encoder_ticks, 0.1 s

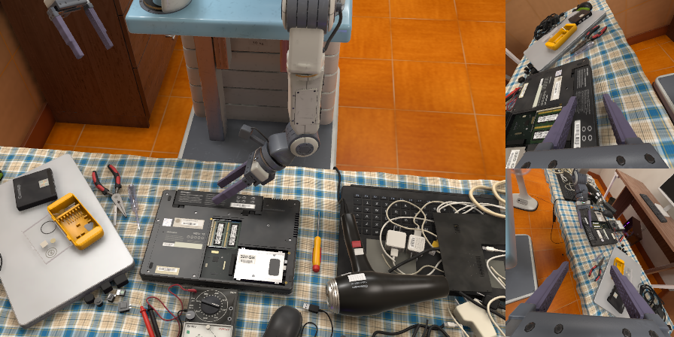R joints 76 15 142 46 63 -6, 473 -312 895, 53 54 -66, 85 -40 35, 80. L joints -1 65 113 103 50 -18, 676 -3 661, 17 -75 -64, -97 0 -26, 51. Torso joints 603. Camera 1409 212 1655, -63 -12 -77, -13 99 -4
2911,2223,3665,2573,2762,1980,80,2036,2792,3337,3217,2615,1844,51,603

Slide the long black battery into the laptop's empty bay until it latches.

2911,2223,3665,2573,2762,1980,80,2038,2809,3337,3210,2615,1850,51,603
